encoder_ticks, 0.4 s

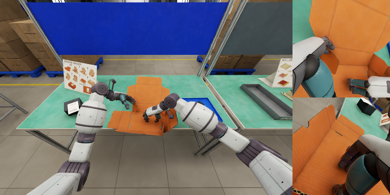R joints 53 38 -52 105 70 -65 -35, 584 -45 23, 0 0 -100, 14 99 0, 45, tips 21 25 153, 29 91 155, 6 91 155. L joints 38 16 -5 102 59 -100 51, 636 96 138, -44 -76 -49, -80 8 59, 119, tips 21 45 130, 30 -160 130, 5 -161 131. Torso joints 515. Base. Head 0 45. Camera 168 -1 691, 71 0 -71, 0 -100 0
2648,2481,1452,3244,2849,1303,1649,45,21,25,153,29,91,155,6,91,155,2485,2231,1987,3207,2715,913,2629,119,21,45,130,30,-160,130,5,-161,131,515,0,0,2048,2046,2560

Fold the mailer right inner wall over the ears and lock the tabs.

2641,2480,1452,3236,2851,1315,1634,30,19,30,153,29,91,155,6,91,155,2454,2292,1924,3289,2676,964,2574,119,21,45,130,30,-160,131,6,-161,131,515,0,0,2048,2046,2560
